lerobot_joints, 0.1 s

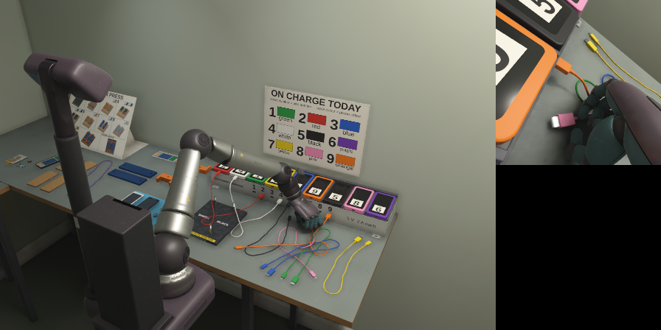R joints -18 58 -47 81 2 47 84, 590 -208 817, 0 0 -100, -9 -100 0, 6, tips 17 32 107, 18 62 107, 7 44 74, -10 40 66, -21 39 59. Torso joints 594. Base. Camera -619 -636 1802, 76 43 -49, 49 -87 0
{"j1.pos": -18.4, "j2.pos": 57.8, "j3.pos": -47.2, "j4.pos": 81.4, "j5.pos": 2.2, "j6.pos": 47.2, "j7.pos": 83.5, "grip.pos": 6, "thumb_x.pos": 17.2, "thumb_y.pos": 32.2, "thumb_z.pos": 106.6, "index_x.pos": 18.0, "index_y.pos": 62.1, "index_z.pos": 106.7, "middle_x.pos": 6.6, "middle_y.pos": 43.7, "middle_z.pos": 74.3, "ring_x.pos": -9.9, "ring_y.pos": 39.8, "ring_z.pos": 65.5, "little_x.pos": -21.5, "little_y.pos": 39.2, "little_z.pos": 59.1, "t1.pos": 594.2, "forward.pos": 0.0, "left.pos": 0.0, "turn_left.pos": 0.0}

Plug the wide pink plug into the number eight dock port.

{"j1.pos": -18.3, "j2.pos": 57.9, "j3.pos": -47.2, "j4.pos": 81.4, "j5.pos": 2.2, "j6.pos": 47.2, "j7.pos": 83.5, "grip.pos": 7, "thumb_x.pos": 17.3, "thumb_y.pos": 31.7, "thumb_z.pos": 107.2, "index_x.pos": 17.1, "index_y.pos": 64.9, "index_z.pos": 109.7, "middle_x.pos": 6.5, "middle_y.pos": 43.5, "middle_z.pos": 73.9, "ring_x.pos": -9.9, "ring_y.pos": 39.9, "ring_z.pos": 65.6, "little_x.pos": -21.3, "little_y.pos": 39.3, "little_z.pos": 58.9, "t1.pos": 594.1, "forward.pos": 0.0, "left.pos": 0.0, "turn_left.pos": 0.0}
